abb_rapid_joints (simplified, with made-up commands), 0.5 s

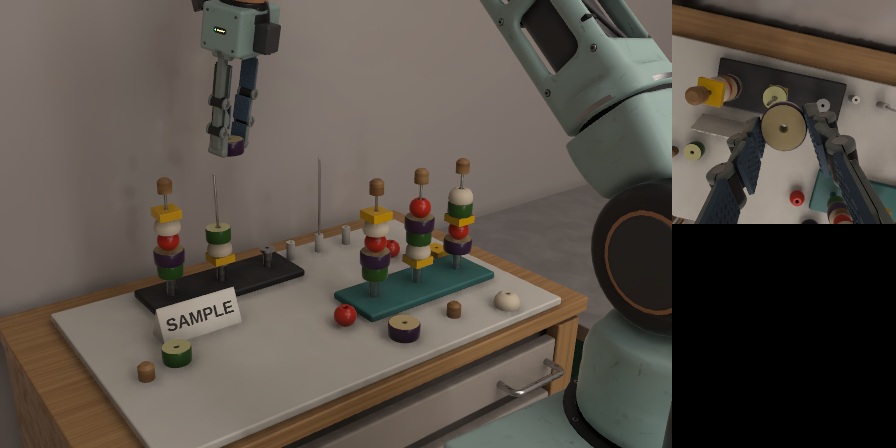R joints 1 42 8 59 -1 70 -26, 687 59 242, 15 9 -98, 52 -86 0, 39. Torso joints 435. Base. Camera -242 476 517, 78 -50 -37, -54 -84 0
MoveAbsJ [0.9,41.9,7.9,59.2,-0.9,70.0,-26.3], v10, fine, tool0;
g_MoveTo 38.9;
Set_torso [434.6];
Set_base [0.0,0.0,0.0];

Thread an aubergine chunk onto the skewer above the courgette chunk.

MoveAbsJ [-1.3,45.2,8.5,50.9,-1.5,74.7,-26.4], v80, fine, tool0;
g_MoveTo 35.9;
Set_base [-0.2,-0.2,0.0];
